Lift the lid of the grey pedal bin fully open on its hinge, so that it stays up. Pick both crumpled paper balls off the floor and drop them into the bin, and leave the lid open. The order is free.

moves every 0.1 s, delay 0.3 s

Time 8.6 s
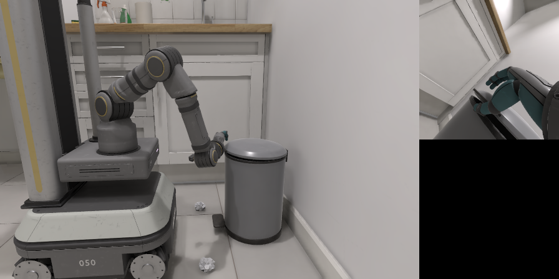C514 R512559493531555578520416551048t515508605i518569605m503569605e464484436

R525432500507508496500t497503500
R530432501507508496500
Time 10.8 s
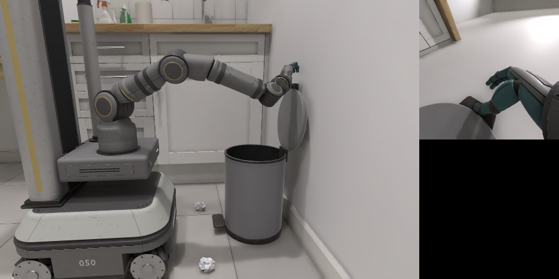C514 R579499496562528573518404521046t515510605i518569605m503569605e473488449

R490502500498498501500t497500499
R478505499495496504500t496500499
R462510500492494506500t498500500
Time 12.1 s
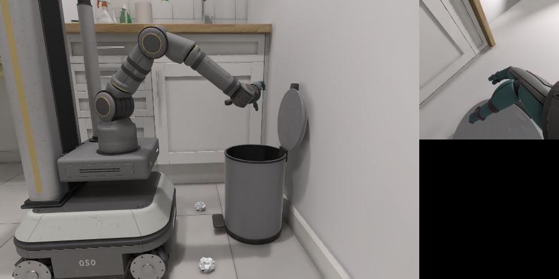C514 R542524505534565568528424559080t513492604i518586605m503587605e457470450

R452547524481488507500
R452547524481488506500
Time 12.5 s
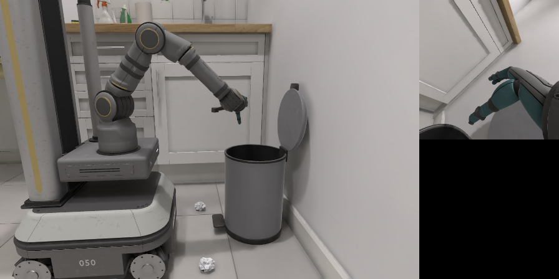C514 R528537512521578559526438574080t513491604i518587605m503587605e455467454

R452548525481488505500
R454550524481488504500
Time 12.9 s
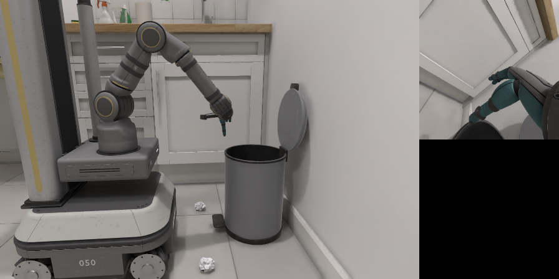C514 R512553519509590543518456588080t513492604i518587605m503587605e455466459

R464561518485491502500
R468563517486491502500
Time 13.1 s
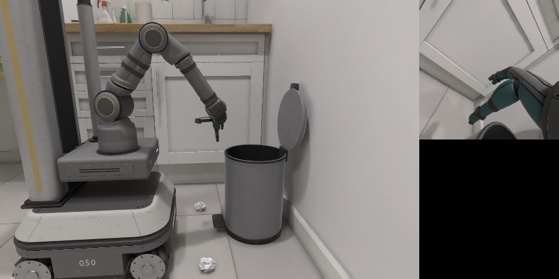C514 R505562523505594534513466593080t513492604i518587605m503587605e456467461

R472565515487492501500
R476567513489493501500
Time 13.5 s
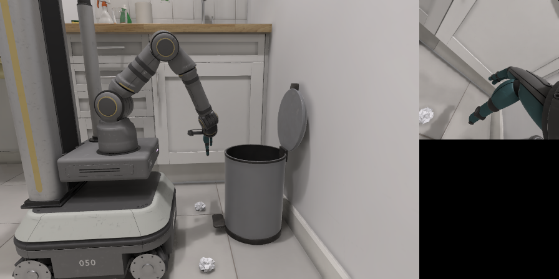C514 R494582528501598519504481598080t513492604i518587605m503587605e465474466

R485571509492495500500
R487571507493496500500e525559514
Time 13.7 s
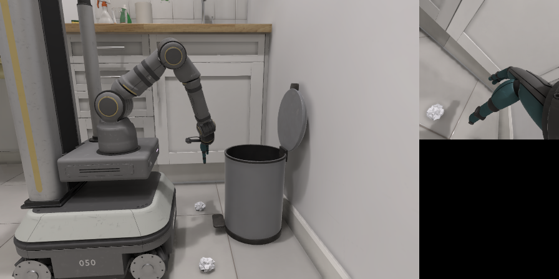C514 R490596530500599512500488599080t513492604i518587605m503587605e470481467

R489571506494496500500e516554530
R491566504494497499500e505546548
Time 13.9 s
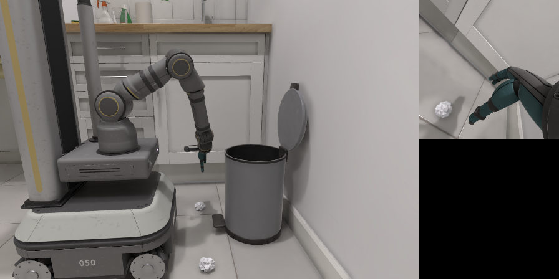C514 R487607531500600508497492600080t513492604i518587605m503587605e475490469

R494559503495497499500e498541552
R497545502e495531541
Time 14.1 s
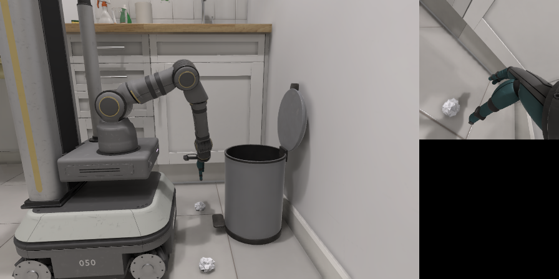C514 R485619532499600504495496600080t513492604i518587605m503587605e479499473

R499532502498499499500
R499519501
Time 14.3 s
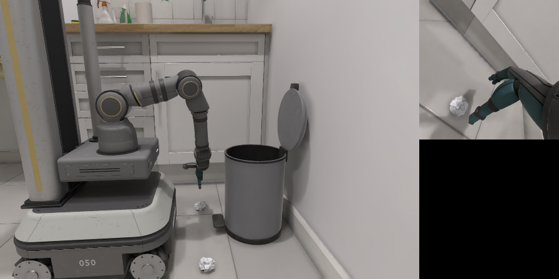C514 R484628533499600501494499600080t513492604i518587605m503587605e479506481

R500510501
hold
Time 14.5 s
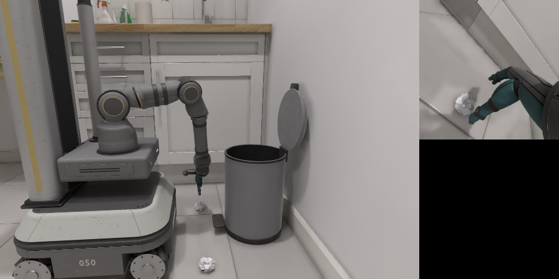C514 R484632533500600501493499600080t513492604i518587605m503587605e478511486

R501501500
hold
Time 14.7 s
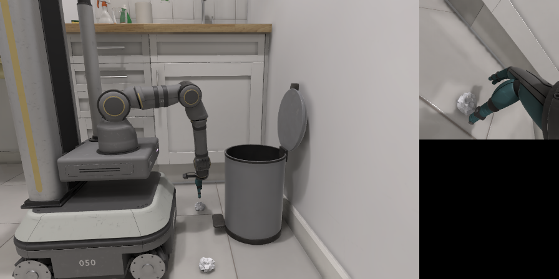C514 R484635533500600500493500600080t513492604i518587605m503587605e478513487

hold
R500509498e499508504
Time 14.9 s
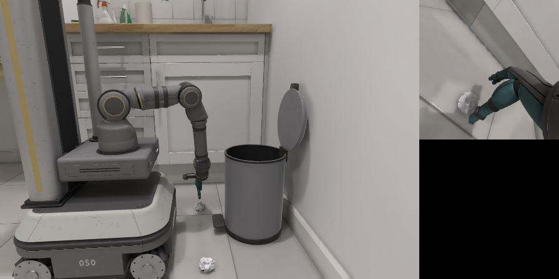C514 R484635533500600500493500600080t513492604i518587605m503587605e478513488

R499518497e497515510
R499528495e497525511
R499533496e496531509
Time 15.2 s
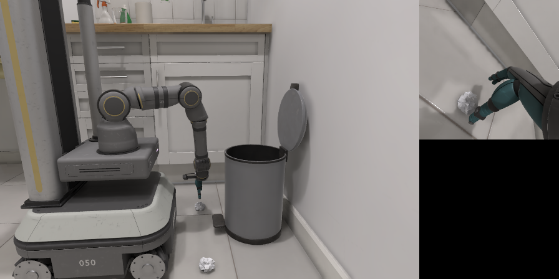C514 R484636533500600500493500600080t513492604i518587605m503587605e478514488

R499534495
R499531497
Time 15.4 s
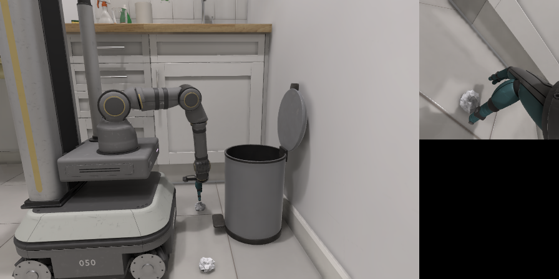C514 R484639532500600500493500600080t513492604i518587605m503587605e477517490

R500526498
R500521499t500502501i500497501m500497500
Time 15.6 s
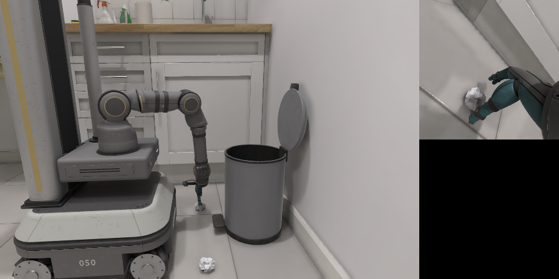C514 R484645531500600500493500600080t513492604i518587605m503587605e477522491

R500514500t500508501i500492501m500492500
R500508500t500512500i500489500m500488500
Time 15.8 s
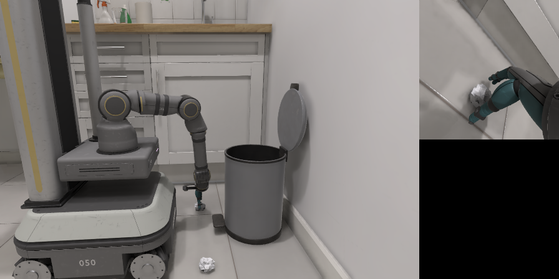C514 R484650531500600500493500600080t513492604i518587605m503587605e476527491

Rt500511500i500491499m500488500
Rt500509499i500492499m500488500
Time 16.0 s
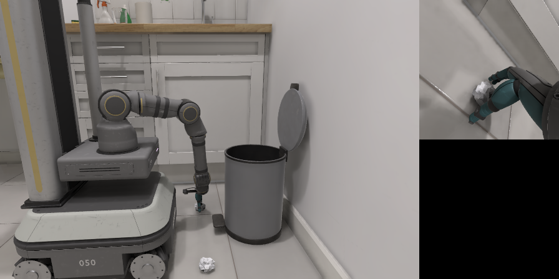C514 R484653531500600500493500600072t513496605i518581606m503582605e476530491

R500500500t500511500i500490500m500488500
Rt500513500i500487500m500489500
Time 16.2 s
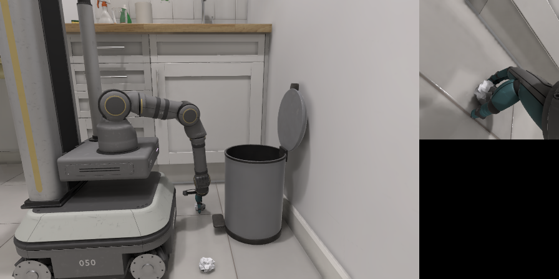C514 R484654531500600500493500600060t513503605i518576606m503576605e475531491

Rt500506500i500497500m500499500
Rt501523496i500487498m500494498
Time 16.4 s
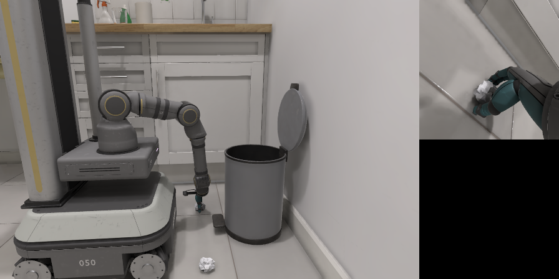C514 R484654531500600500493500600050t513507604i518571605m503569605e475531491

Rt503538487i499477494m500488496
R500497500t505543481i499471491m500483495
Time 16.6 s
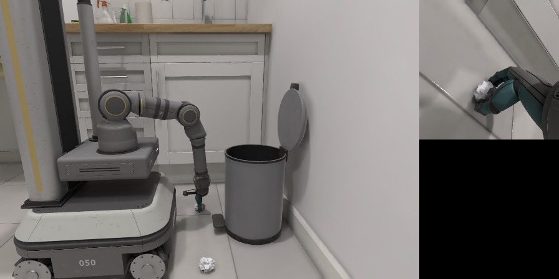C514 R484654531500600500493500600042t513511605i518566606m503565606e475531491

R501487499t504535483i499475491m500484496
R502474499t503521491i500483495
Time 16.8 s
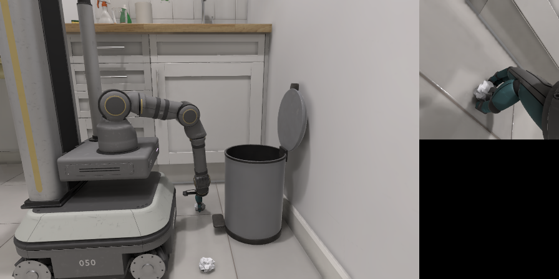C514 R484654531500600500493500600026t513523603i518561605m503563604e475531491

R504458498t501512496i500487496m501492499
R505445497t500506499i500491499m501495500
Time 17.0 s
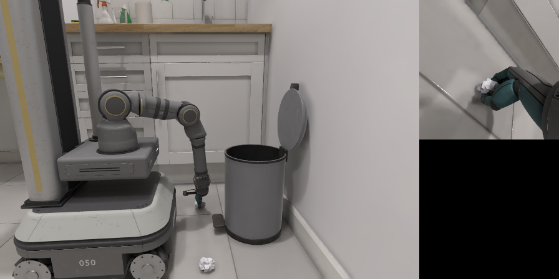C514 R484653531500600500493500600008t514535599i517555603m503556603e476530491

R506434496t500500501i500496500m500497501
R506428496t499498501i500497500m500497500
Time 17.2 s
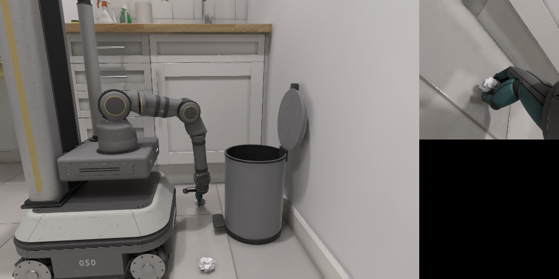C514 R485645531500600500493500600005t514535600i517552603m504554603e477525490

R506425496t500500501i500497500m500497500
R506425496t500502501i500497500
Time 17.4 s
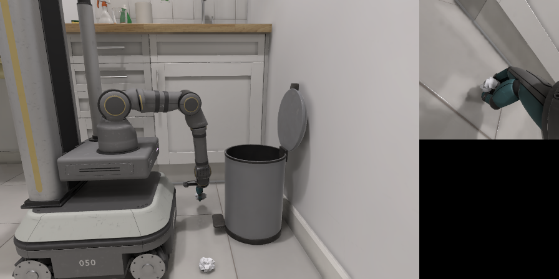C514 R485638530500600500493500600010t513531602i517554604m504555605e477515490

R506424495t500503500i500498500m500497500
R506424495t500504499m500497499
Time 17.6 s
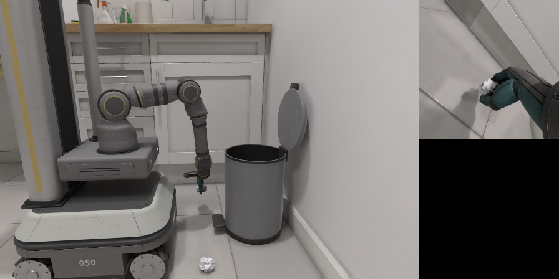C514 R486626530501600500493500600017t513525604i518555605m504555605e476504488

R506424495
R506425496t501505499i500497499m500497499
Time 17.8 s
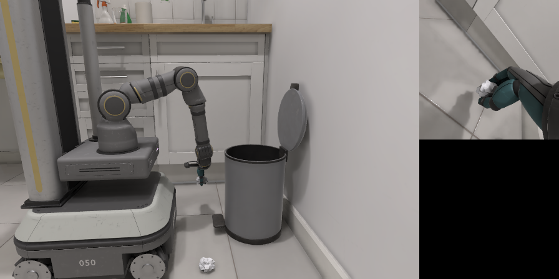C514 R488611529501600500493500600022t512522605i518557606m504556606e473493487

R506425495e455451492
R508425494e454457491
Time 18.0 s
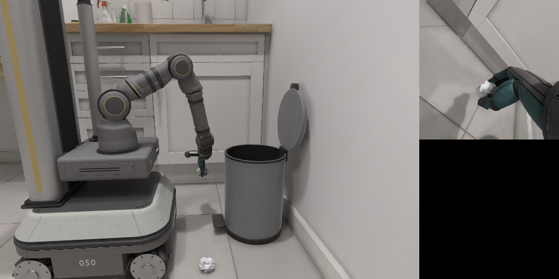C514 R489601528501600500493500600023t512521605i518557606m504556606e468483485

R513426491t500506499
R519429487
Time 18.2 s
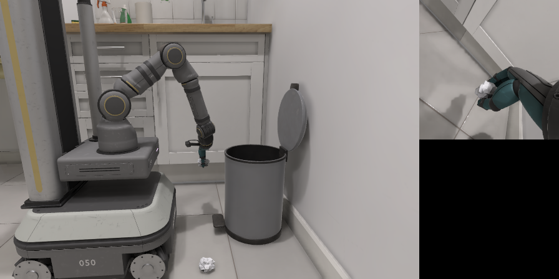C514 R490589528501600500493500600024t512520605i518557606m503556606e461474484

R529435482
R538443476i500497500
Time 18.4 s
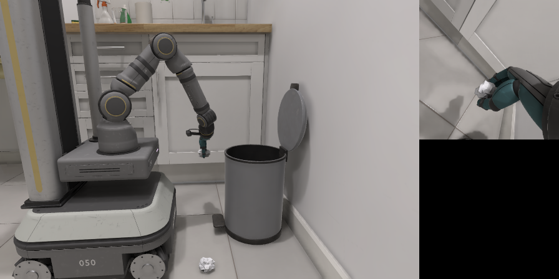C514 R491578527501600500493500600024t513520605i518558605m503556606e453468482

R548454469
R555466465
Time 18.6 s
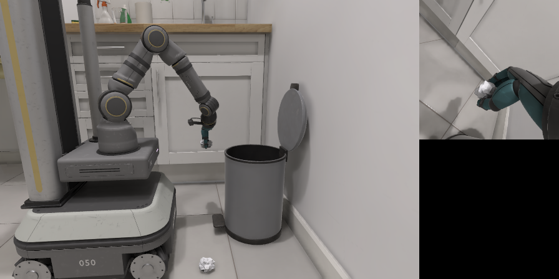C514 R497564523501600501493499600025t512519605i518558605m503556606e449464479

R560479462
R562491461
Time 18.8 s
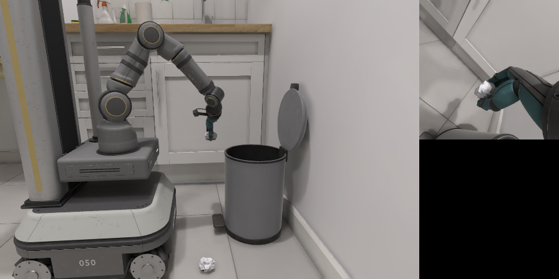C514 R504557519500600500493500600025t512519605i518559606m503556606e448463478

R562505460
R560517462
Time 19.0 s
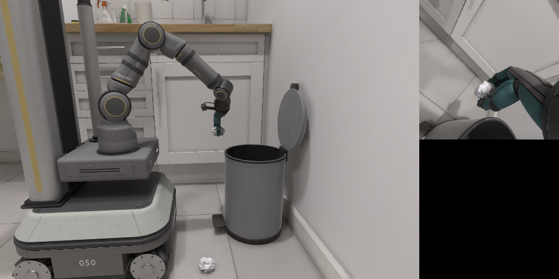C514 R511554514500600500493500600025t512519605i518559606m503556606e452465477

R551529467
R541535474e536543495
